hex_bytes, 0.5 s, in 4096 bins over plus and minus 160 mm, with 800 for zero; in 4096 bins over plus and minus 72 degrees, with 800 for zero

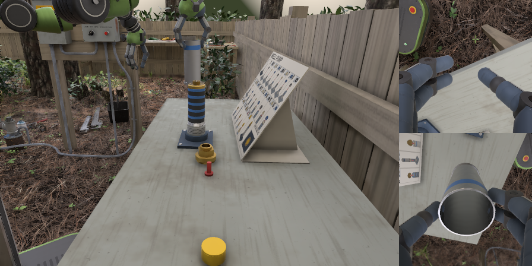R -25 67 1017, 1 100 0, -96 1 -29, 51, tips 0 -34 145, 12 34 147, -12 34 146. L -265 173 1226, 0 100 0, 57 0 82, 29, tips 0 24 145, 12 -23 147, -12 -23 146. Base. Camera 365, 0 37 93, 100 -1 0

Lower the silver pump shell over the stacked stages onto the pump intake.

CA18A257F7FD80190FB6B800800800800800800800800800800800800800800800C4A800800800800800800800800800800800800
